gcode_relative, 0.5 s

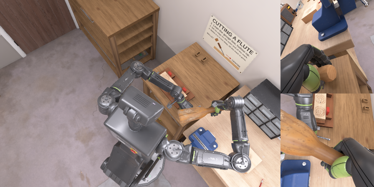R 402 -307 1076, -40 -17 -90, 64 65 -41, 0, tips 14 49 120, 21 45 123, 4 44 123, -12 47 122, -27 48 108. L 368 -158 897, -6 -7 -100, 4 100 -7, 25, tips -13 -26 118, 22 -63 124, 5 -70 126, -10 -77 123, -26 -67 109. Base. Camera -173 -203 2278, 33 26 -91, 59 -81 -2

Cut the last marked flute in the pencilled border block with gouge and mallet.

T2 G91 G1 X2.4 Y1.3 Z-4.4 A0.0 B0.0 C0.0 S10.8
T2 M100 (little) 1.5 -1.0 -0.7
